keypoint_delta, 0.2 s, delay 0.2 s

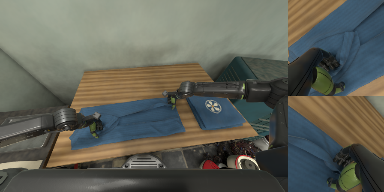R 189 564 366, 3 97 -25, -12 25 96, 42, tips 15 18 124, 21 75 126, 4 75 125, -12 76 121, -28 77 109. L -257 554 178, 16 91 -39, 10 -41 -91, 42, tips 15 -18 124, 21 -75 126, 4 -76 125, -13 -75 121, -28 -77 109. Base. Head 0 52. Camera 596, 0 79 62, 100 0 0

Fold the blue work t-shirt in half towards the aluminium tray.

R503501483499501504500498496t500500500i500500500m500500500r500500500l500500500 L504500485501498496500502504t500500500i500500500m500500499r500500500l500500500 B500500500
